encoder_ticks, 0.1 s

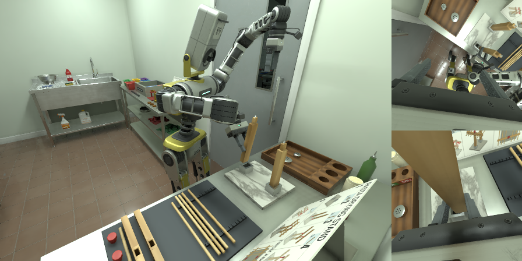R joints 95 9 -108 125 -125 109 -41, 379 -55 163, 66 -29 -69, -40 -92 1, 33. L joints 157 22 -126 79 -32 103 -137, 380 137 500, 0 0 -100, 0 -100 0, 110. Torso joints 480. Base. Camera 604 -780 602, -52 73 -44, 81 58 0
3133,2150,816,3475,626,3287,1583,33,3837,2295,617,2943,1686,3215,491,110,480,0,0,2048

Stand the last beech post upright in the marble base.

3161,2060,752,3434,619,3285,1651,0,3837,2295,618,2941,1687,3216,490,110,479,0,0,2048
